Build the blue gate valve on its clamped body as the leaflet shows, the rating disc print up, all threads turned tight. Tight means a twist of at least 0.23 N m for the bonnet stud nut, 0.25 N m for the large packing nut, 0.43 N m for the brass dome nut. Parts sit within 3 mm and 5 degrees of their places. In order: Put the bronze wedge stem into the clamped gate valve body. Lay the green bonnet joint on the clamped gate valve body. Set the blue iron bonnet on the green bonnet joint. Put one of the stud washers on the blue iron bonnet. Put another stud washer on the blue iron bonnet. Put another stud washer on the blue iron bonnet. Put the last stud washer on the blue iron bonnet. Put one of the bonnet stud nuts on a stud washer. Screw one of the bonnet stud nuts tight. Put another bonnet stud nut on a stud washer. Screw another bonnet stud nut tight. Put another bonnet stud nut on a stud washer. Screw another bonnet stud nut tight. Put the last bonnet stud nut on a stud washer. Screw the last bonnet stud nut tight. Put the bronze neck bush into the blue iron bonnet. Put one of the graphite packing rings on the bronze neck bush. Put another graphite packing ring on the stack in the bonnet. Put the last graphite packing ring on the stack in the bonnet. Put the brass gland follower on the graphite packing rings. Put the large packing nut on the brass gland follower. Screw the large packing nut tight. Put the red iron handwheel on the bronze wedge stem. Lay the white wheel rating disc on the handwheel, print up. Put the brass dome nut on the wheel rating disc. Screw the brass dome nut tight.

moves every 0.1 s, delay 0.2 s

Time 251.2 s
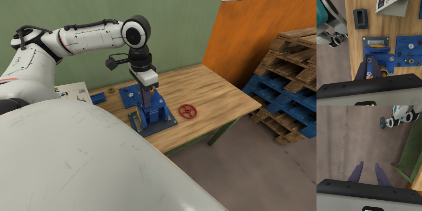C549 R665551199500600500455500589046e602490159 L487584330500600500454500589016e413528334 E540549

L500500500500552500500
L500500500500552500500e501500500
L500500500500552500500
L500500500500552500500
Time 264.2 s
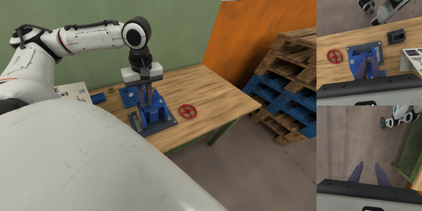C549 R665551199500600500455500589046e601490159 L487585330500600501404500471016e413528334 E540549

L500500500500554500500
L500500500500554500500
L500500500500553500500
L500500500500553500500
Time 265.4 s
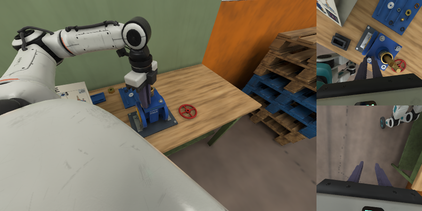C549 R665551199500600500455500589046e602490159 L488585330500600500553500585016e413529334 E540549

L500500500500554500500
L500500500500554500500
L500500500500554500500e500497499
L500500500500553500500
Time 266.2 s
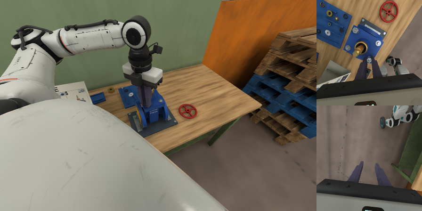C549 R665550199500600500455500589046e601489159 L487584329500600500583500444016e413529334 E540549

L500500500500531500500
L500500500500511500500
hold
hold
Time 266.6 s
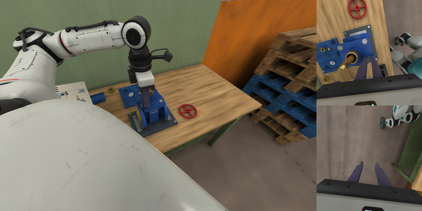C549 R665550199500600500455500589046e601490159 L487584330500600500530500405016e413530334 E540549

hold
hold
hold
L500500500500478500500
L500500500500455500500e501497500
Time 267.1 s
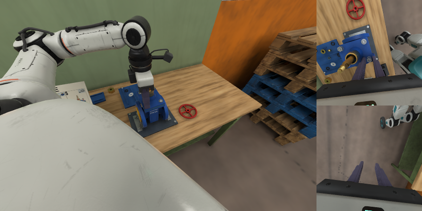C549 R665550199500600500455500589046e601490159 L487584330500600500529500404026e413530334 E540549

L500500500500447500500
L500500500500447500500
L500501500500446500500
L500500500500446500500
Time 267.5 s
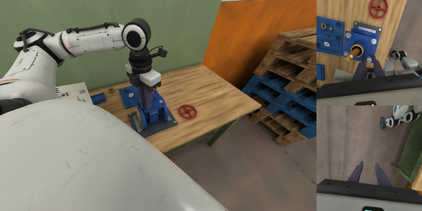C549 R665551199500600500455500589046e602490158 L487586330500600500579500439026e413530334 E540549

L500500500500447500500e500496499
L500500500500447500500
L500499500500446500500
L500500500500446500500
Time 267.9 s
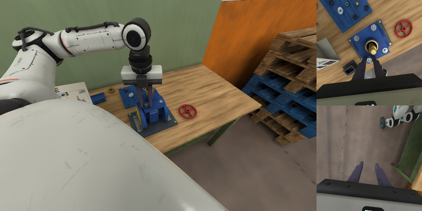C549 R665551199500600500455500589046e602490158 L487585330500600500599500515026e413529334 E540549

L500500500500447500500
L500500500500447500500
L500500500500446500500e501497500
L500500500500446500500
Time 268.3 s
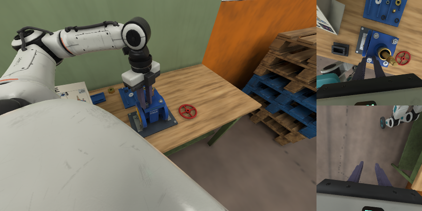C549 R665551199500600500455500589046e602490159 L488585330500600500558500582026e413529334 E540549

L500500500500447500500
L500500500499447500500
L500500500500447500500
L500500500500446500500e500495499
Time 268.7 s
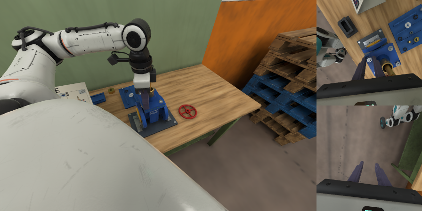C549 R665551199500600500455500589046e602490158 L487586330500600500481500598026e413529334 E540549

L500500500500446500500
L500499500500446500500
L500500500500447500500
L500501500500447500500
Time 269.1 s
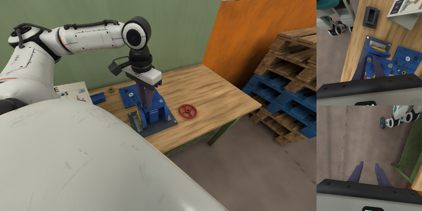C549 R665550199500600500455500589046e601490159 L487585330500600501416500554026e413527334 E540549

L500500500500447500500
L500500500500446499500
L500500500500446499500
L500500500500450500500e498495499
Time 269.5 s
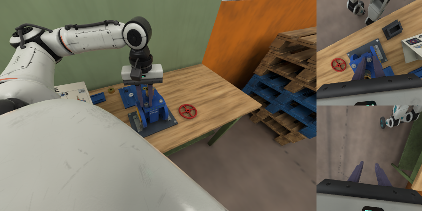C549 R665550199500600500455500589046e601490159 L487585330499600500403500477026e413528334 E540549

L500500500500469500500
L501500500500489500500
hold
L500500500500500500486
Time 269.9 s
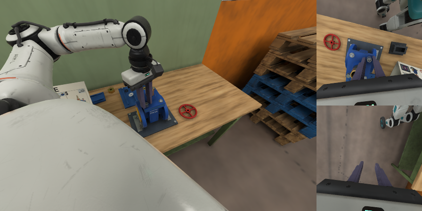C549 R665550199500600500455500589046e601490159 L487584330500600500431500427026e413526334 E540549

hold
hold
hold
L500500500500504500500
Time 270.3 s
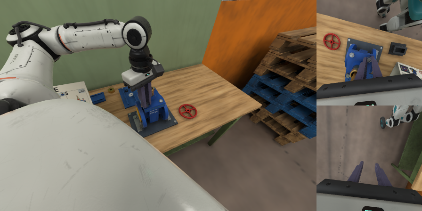C549 R665550199500600500455500589046e601490159 L488585330500600500432500427016e413526334 E540549

L500500500500523500495
L500500500500543500500
L500500500500552500500
L500500500500553500500
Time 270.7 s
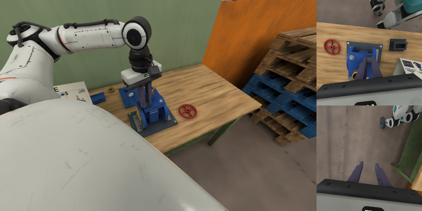C549 R665550199500600500455500589046e601490159 L488585329500600500422500438016e413526334 E540549

L500500500500553500500
L500500500500553500500
L500500500500554500500e500500500
L500500500500554500500
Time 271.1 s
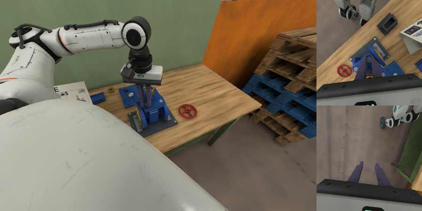C549 R665550199500600500455500589046e601490159 L487585329500600500402500521016e413528334 E540549

L500500500500553500500
L500500500500553500500
L500500500500554500500e502499500
L500500500500554500500
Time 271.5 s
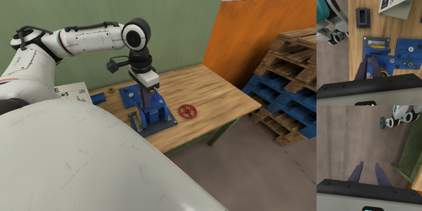C549 R665551199500600500455500589046e602490159 L487585330500600500439500580016e413529334 E540549

L500500500500553500500
L500500500500553501500
L500500500500554500500
L500500500500554500500e500497499
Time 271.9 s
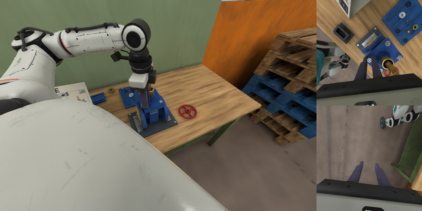C549 R665551199500600500455500589046e602490158 L487586330500600500525500597016e413529334 E540549

L500500500500553500500
L500500500500553500500
L500500500500553500500
L500500500500554500500
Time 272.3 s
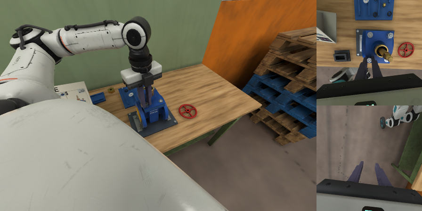C549 R665550199500600500455500589046e601490159 L487585330500600500582500557016e413528334 E540549

L500500500500554500500
L500500500500553500500
L500500500500553500500e501498500
L500500500500554500500
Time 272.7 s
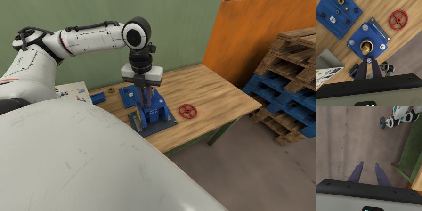C549 R665550199500600500455500589046e601490159 L487585330500600500596500471016e413529334 E540549

L500500500500554500500
L500500500500550500510
L500500500500531500500
L500500500500511500500
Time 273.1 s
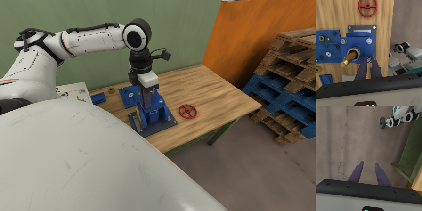C549 R665551199500600500455500589046e602490158 L488586330500600500546500411016e413530334 E540549

hold
hold
hold
hold
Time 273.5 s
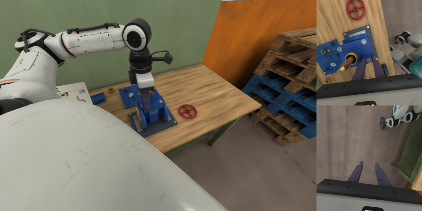C549 R665551199500600500455500589046e602490158 L488586330500600500529500404026e414530334 E540549

hold
L500500500500478500500
L500500500500455500500
L500500500500447500500e499496499
L500500500500447500500
L500499500500446500500
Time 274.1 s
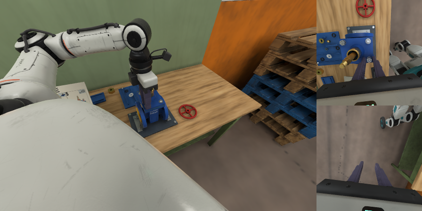C549 R665551199500600500455500589046e602490158 L487586330500600500550500413026e414531334 E540549

L499500500500446500500
L499500500500446500500
L500500500500447500500
L500500500500447500500
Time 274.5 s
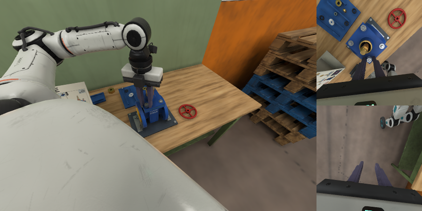C549 R665551199500600500455500589046e601490159 L487585330500600500599500486026e413529334 E540549

L500500500500446500500e502497500
L500500500500446500500
L500500500500447500500
L500501500500447500500
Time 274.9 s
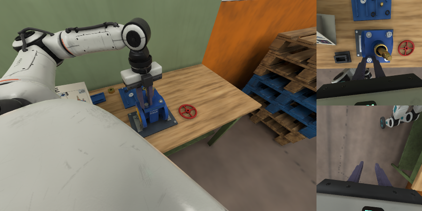C549 R665551199500600500455500589046e602490158 L487586330500600500579500561026e413530334 E540549

L500500500500447500500e502498500
L500500500500446500500
L500500500500446500500
L500500500500447500500
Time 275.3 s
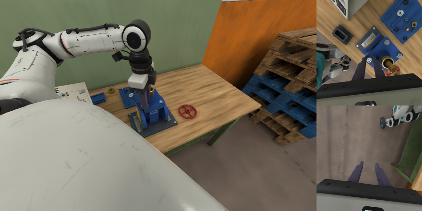C549 R665551199500600500455500589046e602490158 L487586330500600500521500598026e413530334 E540549

L500500500500447500500e500495499
L500500500500446500500
L501499500500446500500
L500500500500447500500
